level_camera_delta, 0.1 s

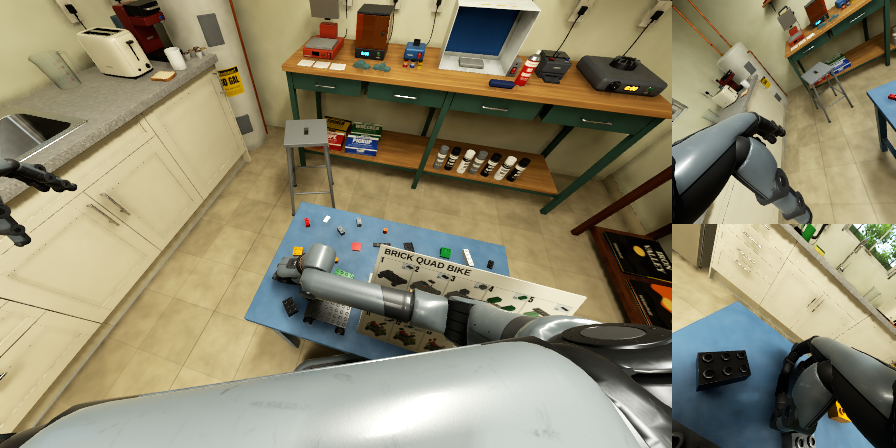R -145 719 277, 0 100 1, -95 0 30, 14, tips 18 24 107, 26 66 108, 6 44 72, -13 40 64. L -516 306 248, 0 100 1, 12 1 -99, 96, tips 17 13 122, 29 -106 123, 6 -107 125, -18 -107 121. Base. Head -7 55. Camera 719, 0 82 58, 100 0 0

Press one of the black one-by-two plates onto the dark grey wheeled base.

R501485499500500500486t501509497i499490496m500500498r500500497 L500500500
